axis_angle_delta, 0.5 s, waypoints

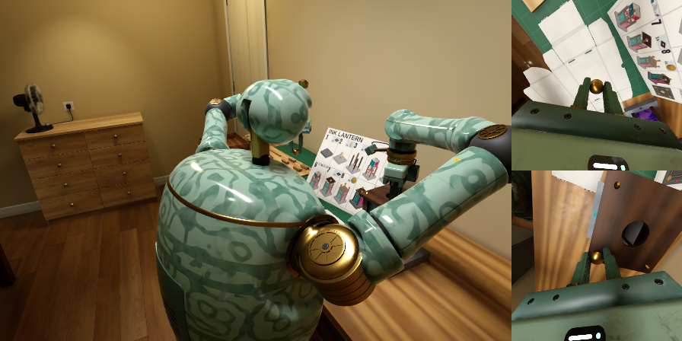R 474 -64 223, -1 1 -100, 92 38 -1, 24. L 501 406 244, -1 0 -100, 66 -75 0, 24. Base. Camera -220 -542 660, 45 80 -39, 86 -51 -6

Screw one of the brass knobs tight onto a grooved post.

right position: 0.3 -0.1 -0.1; rotation: -0.01 0.01 -1.00 68.7; gripper: 1.5
left position: 0.0 0.0 0.0; gripper: 0.0
base: 0.0 0.0 0.0
